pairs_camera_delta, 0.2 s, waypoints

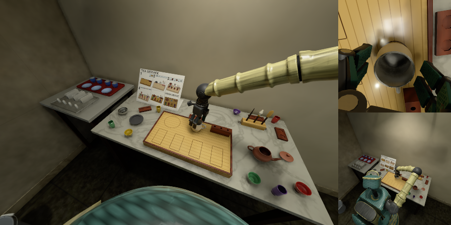R 185 61 745, 0 74 67, 74 -45 50, 84. Base. Camera 653, 0 -74 -67

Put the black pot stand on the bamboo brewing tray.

position x=-20 y=-22 z=-20 rotation rx=-0.1 ry=-0.3 rz=-0.4 | base forward=+0 left=+0 turn_left=-0.1
